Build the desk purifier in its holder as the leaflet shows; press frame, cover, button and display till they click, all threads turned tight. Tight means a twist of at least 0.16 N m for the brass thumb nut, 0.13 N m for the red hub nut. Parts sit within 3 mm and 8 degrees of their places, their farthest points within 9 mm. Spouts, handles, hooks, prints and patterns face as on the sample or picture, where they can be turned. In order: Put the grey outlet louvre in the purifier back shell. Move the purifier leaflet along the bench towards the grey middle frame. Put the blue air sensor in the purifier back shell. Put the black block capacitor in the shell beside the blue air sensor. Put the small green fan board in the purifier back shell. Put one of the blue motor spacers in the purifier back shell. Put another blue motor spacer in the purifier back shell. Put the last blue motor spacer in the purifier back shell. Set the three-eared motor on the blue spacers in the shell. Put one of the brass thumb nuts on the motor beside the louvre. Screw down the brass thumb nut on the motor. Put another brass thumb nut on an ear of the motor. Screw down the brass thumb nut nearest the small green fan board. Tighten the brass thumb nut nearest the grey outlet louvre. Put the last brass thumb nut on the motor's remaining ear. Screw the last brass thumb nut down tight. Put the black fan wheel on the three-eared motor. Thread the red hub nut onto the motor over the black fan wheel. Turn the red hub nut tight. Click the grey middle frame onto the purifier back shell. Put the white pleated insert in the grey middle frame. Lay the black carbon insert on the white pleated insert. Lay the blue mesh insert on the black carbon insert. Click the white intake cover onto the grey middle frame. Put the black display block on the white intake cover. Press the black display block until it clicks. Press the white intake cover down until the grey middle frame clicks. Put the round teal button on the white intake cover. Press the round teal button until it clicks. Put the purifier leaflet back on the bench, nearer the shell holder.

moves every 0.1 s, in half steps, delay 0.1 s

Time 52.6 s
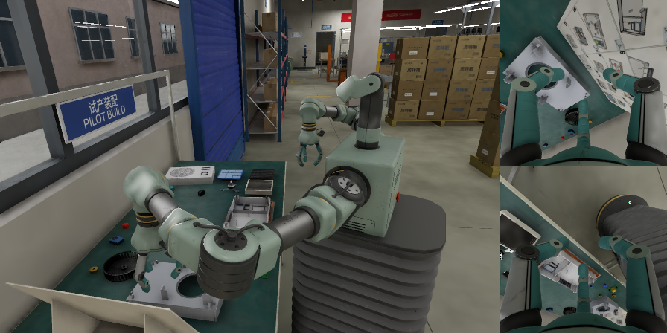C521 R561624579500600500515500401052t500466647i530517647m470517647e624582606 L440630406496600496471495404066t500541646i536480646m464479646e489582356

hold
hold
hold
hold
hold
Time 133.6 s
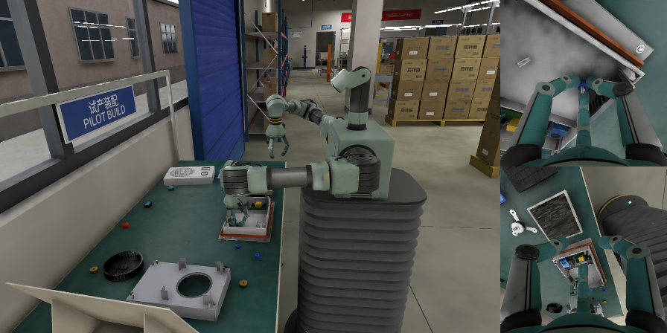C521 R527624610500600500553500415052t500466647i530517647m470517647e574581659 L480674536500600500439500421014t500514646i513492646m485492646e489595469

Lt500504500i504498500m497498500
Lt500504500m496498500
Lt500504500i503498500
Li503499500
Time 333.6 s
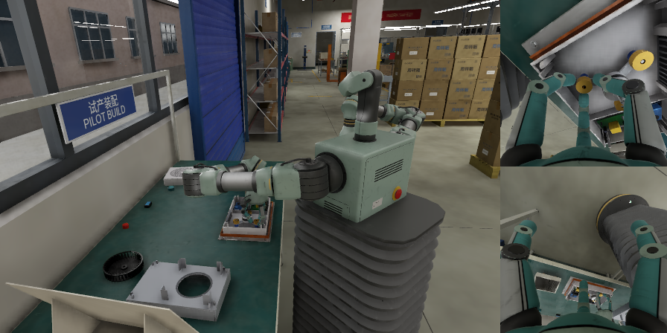C521 R610625594499600500476500403142t500418647i571541646m429541646e678583593 L501670534500600499400500508033t500525646i520488646m479488647e454602483

hold
L500492497
L500484497
L500476497
L500476497500496500500t500495500i497502500m504502500
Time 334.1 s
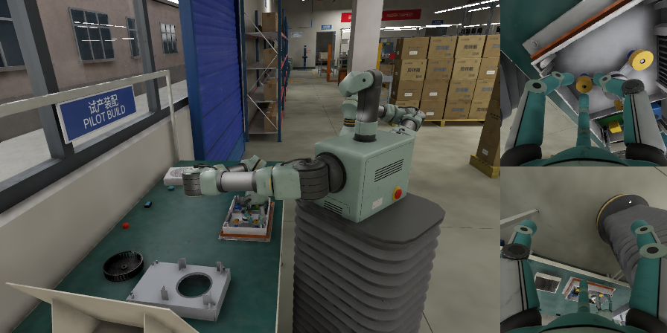C521 R610625594499600500476500403142t500418647i571541646m429541646e678583593 L501669534500600499400500508035t500525647i522487646m478488647e454601483

L500482497500466500500t500488500i490506500m511506500
L500490497500432500500m510505500
L500496497500404500500t500493497i492505496m509505496
L500496497500392500500t500498500i498502500m503502500
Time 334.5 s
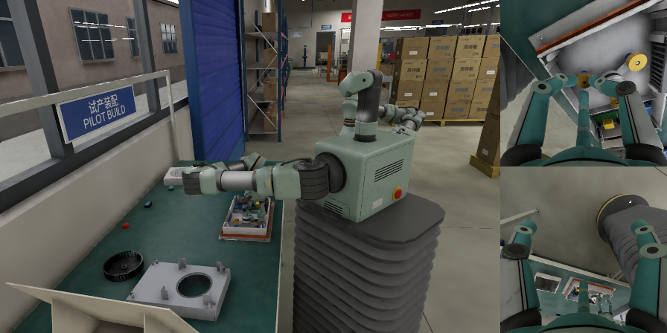C521 R610625594499600500476500403142t500418647i571541646m429541646e678583593 L501666534500600499400500493018t500516647i515491647m485492647e454601482

L500498497500388500500t500494497i493504496m508504496
L500498497500388500500t500486493i484509491m517510490e505532496
L501498498502388501500t500501501i500500501m499499501
L501498498502394501500t500499500i498501500m503502499
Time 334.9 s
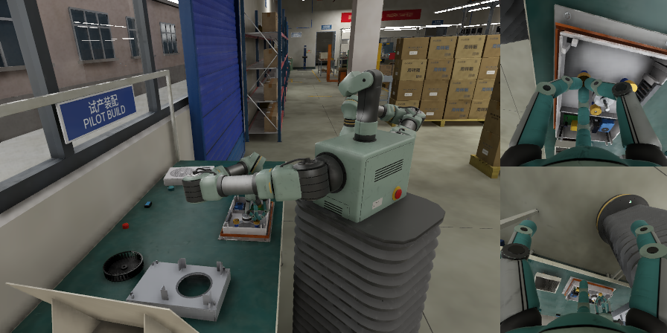C521 R610625594499600500476500403142t500418647i571541646m429541646e678583593 L501666534500600499422500437000t500508643i507496643m494497643e455607481

L501498498500424500500t500505503i505497504m494497503
L500500497500458500500
L500508497
L500518497500504500500
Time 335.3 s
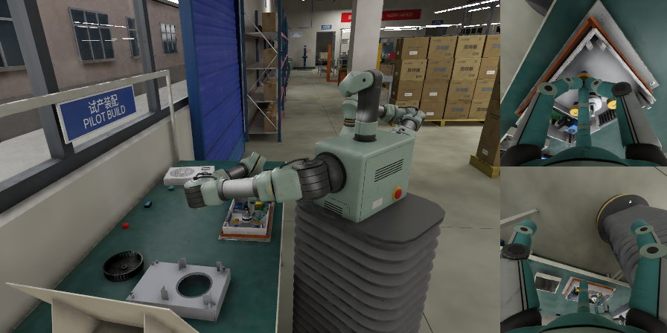C521 R610625594499600500476500403142t500418647i571541646m429541646e678583593 L502666534500600500460500408007t500512646i510494646m490495645e456611481

L500516497500546500500t500501500
L500514497500592500500
L498512496500628500500m500498501
L498512496500644500500
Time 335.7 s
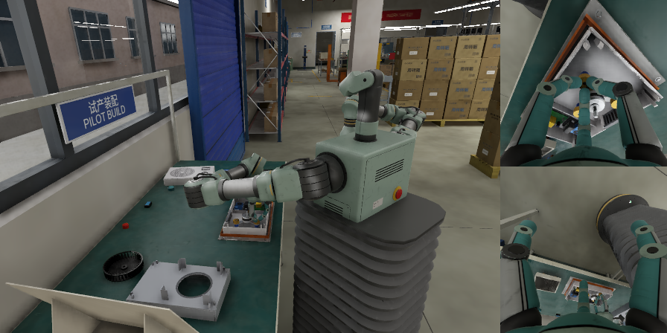C521 R610625594499600500476500403142t500418647i571541646m429541646e678583593 L502667534500600500452500413010t500513647i511494646m488495645e455610481

L498512496500648500500i501498502m500496502
L498512496499650502500i501497502e496454512
L497512498499650502500e498454513
L498512499499650502500i501497502m499495502e498454513
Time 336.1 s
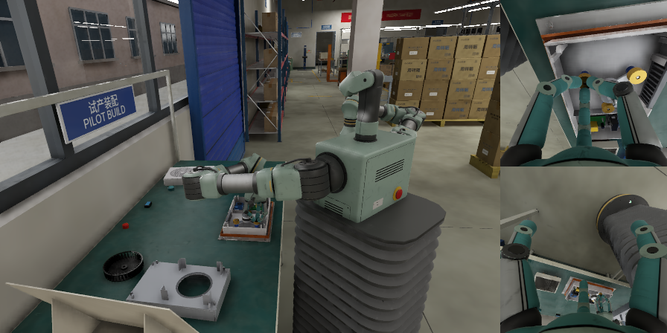C521 R610625594499600500476500403142t500418647i571541646m429541646e678583593 L502667534500600500402500482010t500514646i511494646m489496645e454603482

L500512497500650500500
L500512497500652500500i501497502m499494502
L500512497500652500500i501498503m498494503
L500512497500652500500
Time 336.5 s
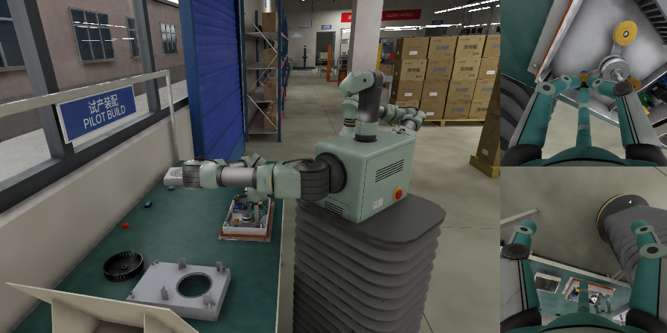C521 R610625594499600500476500403142t500418647i571541646m429541646e678583593 L501667534500600500414500551010t500514646i512493646m489495646e454595484

L501512496500650500500
L501514496500650500500
L501514496500650497500m497495502
L501514496500652497500e510462517
